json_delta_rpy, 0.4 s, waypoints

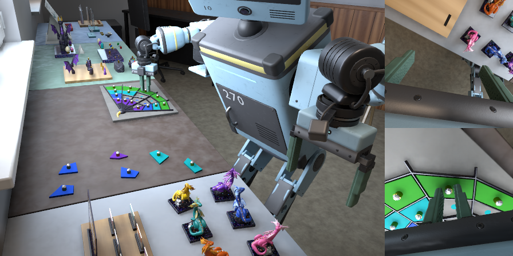R 124 -626 836, 0 1 -100, -57 82 1, 19. L 368 429 1050, 0 0 -100, 0 -100 0, 110. Base. Camera 834 655 1388, -55 -70 -46, -80 60 3

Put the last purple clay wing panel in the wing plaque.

{"right": {"position": {"x": 0.0, "y": -0.1, "z": 11.4}, "rotation": {"roll": 0.0, "pitch": 0.0, "yaw": 0.1}, "grip": 0.20}, "left": {"position": {"x": 0.1, "y": -0.1, "z": 0.2}}, "base": {"forward": -0.1, "left": -0.1, "turn_left": 0.0}}
